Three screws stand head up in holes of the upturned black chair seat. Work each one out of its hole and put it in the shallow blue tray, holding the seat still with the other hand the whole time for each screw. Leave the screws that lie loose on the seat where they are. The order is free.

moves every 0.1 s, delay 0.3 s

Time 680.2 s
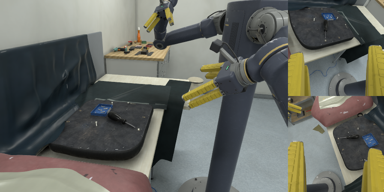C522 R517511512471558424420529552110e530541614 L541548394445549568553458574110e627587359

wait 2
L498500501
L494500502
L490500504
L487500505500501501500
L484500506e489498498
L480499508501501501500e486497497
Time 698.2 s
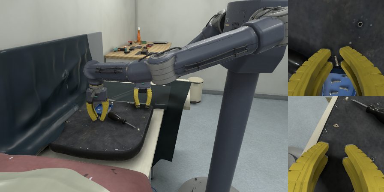C522 R499613489502564423400498495031e553584600 L445616460500600495400500495015e517541419

hold
hold
hold
hold
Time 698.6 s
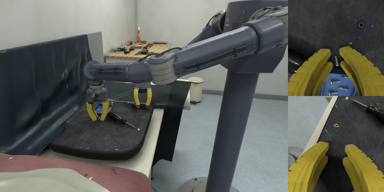C522 R499613489502564423400498495031e553584600 L445616460500600495400500494015e517541419

hold
L500505500499500500497
L500505500499500500506
hold
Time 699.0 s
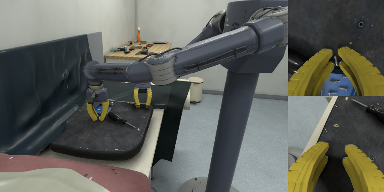C522 R499613489502564423400498495031e553584600 L445617461500600495400500494009e517541419

hold
L500504500
L500503500
L500501500
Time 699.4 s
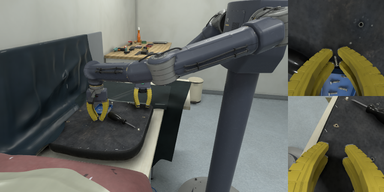C522 R499613489502564423400498495031e553584600 L445617461500600495400499494008e517541420

L500499500
L500496500
L500493500
L500490500
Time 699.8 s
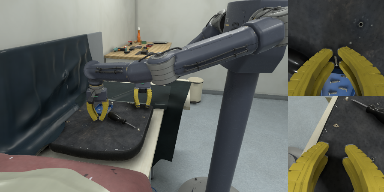C522 R499613489502564423400498495031e553584600 L445616461500600495400499494008e517541420

L499489500
L499489501
L500490506
L500491510
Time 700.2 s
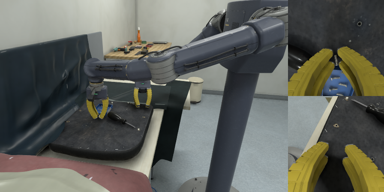C522 R499613489502564423400498495031e553584600 L445613461500600494400499494008e517539418

L499495509
hold
hold
hold
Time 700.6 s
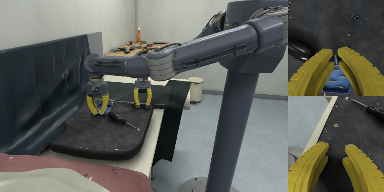C522 R499613489502564423400498495031e553584600 L445609464500600494400499494008e516537419

L500497501500504500500
L499493502499509500500
L498491505498518500500
L498492508496527500500
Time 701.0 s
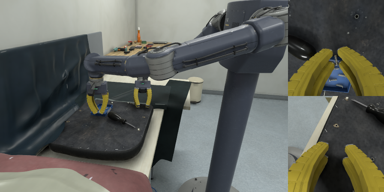C522 R499613489502564423400498495031e553584600 L445608464500600494400499497008e515536419

L497493509495532501500
L496494510496535501500
L496497511496536502500
L496498512496536503500
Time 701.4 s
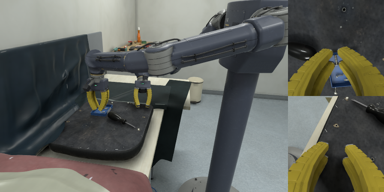C522 R499613489502564423400498495031e553584600 L444605467496599490405499532008e514532421

L496500512497536503500
L496501511497536503500
L496501511498536504500e502503491
L496502512499537505500
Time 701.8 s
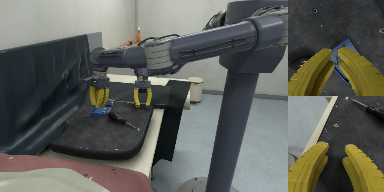C522 R499613489502564423400498495031e553584600 L442604471488599488431500572008e513529422

L496504511499537505500
L497505511500536505500
L497507510501536505500
L497508510501536505500
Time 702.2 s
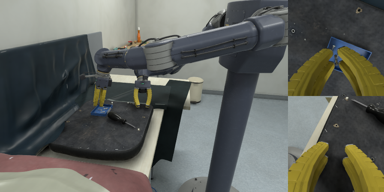C522 R499613489502564423400498495031e553584600 L441604477475597496486500599008e514530418

L497509508502534504500
L498510507502530503500
L499509504502521503500
L499507502501512502500
